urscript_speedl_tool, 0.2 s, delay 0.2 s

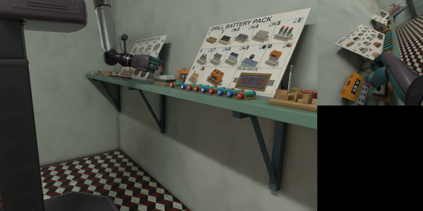R 12 6 1064, 86 20 47, 48 0 -88, 13, tips 15 27 124, 16 67 125, 6 43 74, -10 40 66, -22 39 59. Base. Camera 907, 0 19 98, 100 0 0

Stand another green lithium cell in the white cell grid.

speedl(in_tool([-0.111, 0.192, -0.047, 0.01, -0.61, -0.04]), a=5)
rq_move(219)
set_thumb([0.000, 0.000, 0.000])
set_index([0.000, 0.000, 0.000])
set_middle([0.000, 0.000, 0.000])
set_ring([0.000, 0.000, 0.000])
set_little([0.000, 0.000, 0.000])
set_base([0.000, 0.000, 0.00])
